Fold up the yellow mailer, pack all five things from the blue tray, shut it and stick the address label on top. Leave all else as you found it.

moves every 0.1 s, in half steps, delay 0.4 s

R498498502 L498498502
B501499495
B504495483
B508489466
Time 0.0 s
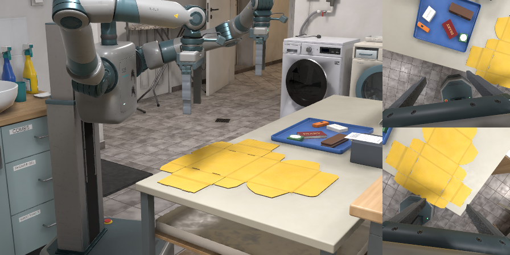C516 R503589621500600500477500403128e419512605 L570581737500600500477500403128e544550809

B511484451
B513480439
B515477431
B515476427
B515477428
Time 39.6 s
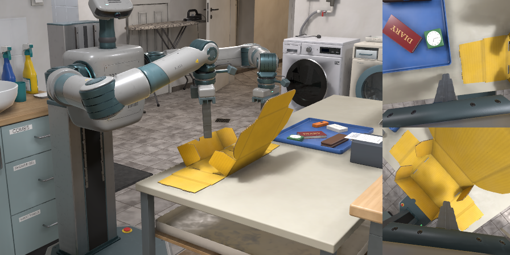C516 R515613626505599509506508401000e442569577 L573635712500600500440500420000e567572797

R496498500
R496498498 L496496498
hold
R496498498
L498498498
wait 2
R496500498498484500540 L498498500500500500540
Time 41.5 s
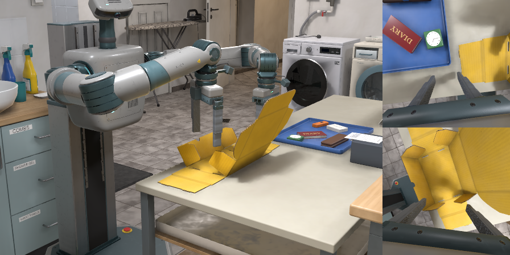C516 R513613623500600507546506412128e442566577 L573635712499600500440500420070e567572796

R496518492498464502500
R496534496500480502500
R496546498
R496546500
R498532500
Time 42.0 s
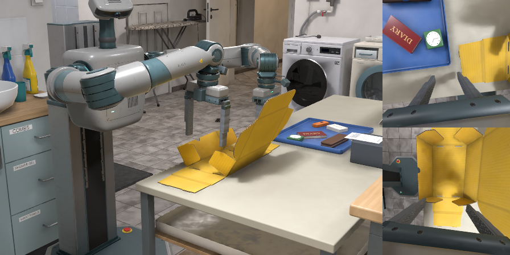C516 R513614621497600504575505434128e442563578 L573635712499600500440500420070e567572796

L498498500
hold
R496522500
hold
hold
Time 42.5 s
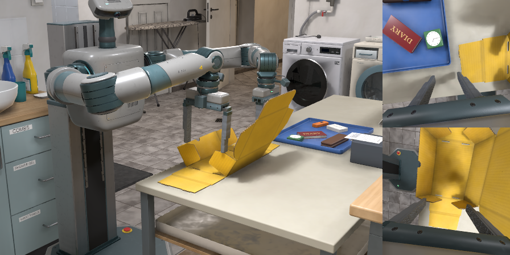C516 R512619620497600502580504440127e442567577 L572635712500600500440500420070e567572796

hold
hold
L500498498
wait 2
R494526502506500506460 L498514496
R494530502504500504460 L498530494500498498500
R494534502504500504460 L496536492
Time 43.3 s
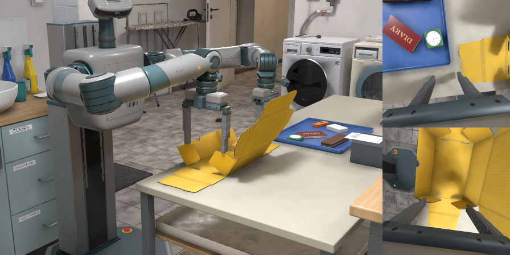C516 R513620620499600501580501440127e442567577 L572635712500600500440500420070e567572796

R496532502502500502460 L494528492
R496536502500500500460 L490516490
R496528502498500496476 L488506486
R496522502 L486502486
L488500486
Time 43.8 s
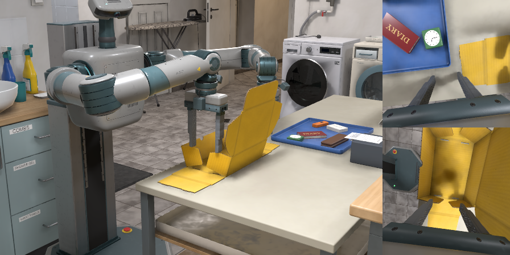C516 R513621620499600501580501440071e441567577 L572639711500600500441500419070e567574796

R496518502 L488492488
L488482488
L486468486
L484456482
L480448474
